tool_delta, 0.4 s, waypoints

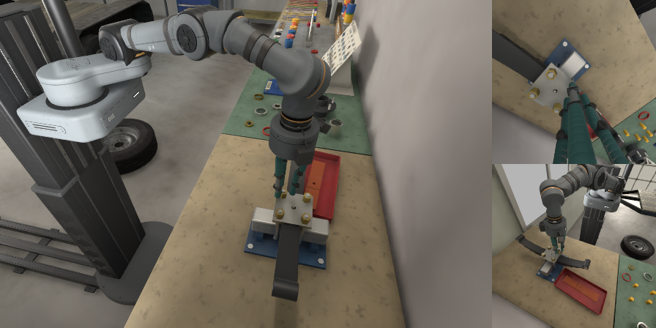R 105 496 449, 0 100 1, -96 0 28, 30. Base. Camera 669, 1 68 73, 100 -2 0

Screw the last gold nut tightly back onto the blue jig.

R510502448499500475540
